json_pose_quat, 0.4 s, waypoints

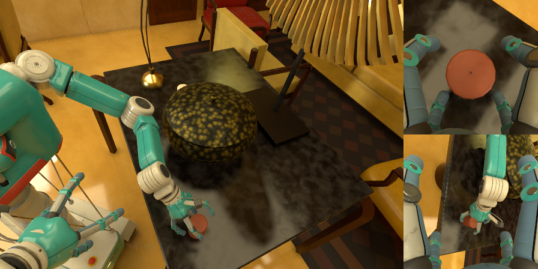R 428 -18 322, -12 76 -64, 94 28 16, 126, tips 0 -73 123, 72 0 123, 0 72 123, -72 0 123. L 632 124 68, 67 -10 -74, 43 -76 49, 93, tips 0 53 123, 53 0 123, 0 -53 123, -53 0 123. Camera 667 -102 782, -15 61 -78, 94 34 8
{"right": {"position": [0.428, -0.018, 0.322], "rotation": [0.293, -0.512, -0.746, -0.309], "gripper": 0.126, "thumb": [0.000, -0.073, 0.123], "index": [0.072, 0.000, 0.123], "middle": [0.000, 0.072, 0.123], "ring": [-0.072, 0.000, 0.123]}, "left": {"position": [0.632, 0.124, 0.068], "rotation": [0.167, 0.881, 0.304, 0.322], "gripper": 0.093, "thumb": [0.000, 0.053, 0.123], "index": [0.053, 0.000, 0.123], "middle": [0.000, -0.053, 0.123], "ring": [-0.053, 0.000, 0.123]}}

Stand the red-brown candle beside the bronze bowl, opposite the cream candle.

{"right": {"position": [0.427, -0.018, 0.322], "rotation": [0.292, -0.512, -0.746, -0.310]}, "left": {"position": [0.639, 0.123, 0.050], "rotation": [0.167, 0.881, 0.303, 0.324], "gripper": 0.080, "thumb": [0.000, 0.049, 0.123], "index": [0.046, 0.000, 0.123], "middle": [0.000, -0.045, 0.123], "ring": [-0.045, 0.000, 0.123]}}
